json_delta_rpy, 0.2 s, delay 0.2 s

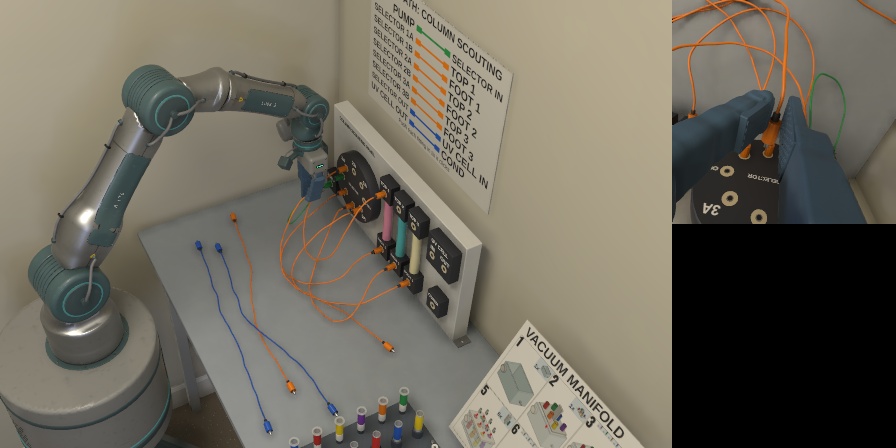R 626 15 194, -1 0 -100, 16 99 0, 11. Base. Camera -201 -1169 1451, 44 58 -69, 79 -61 0

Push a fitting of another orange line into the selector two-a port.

{"arm": {"position": {"x": 22.7, "y": -0.5, "z": 3.9}, "grip": 0.02}}
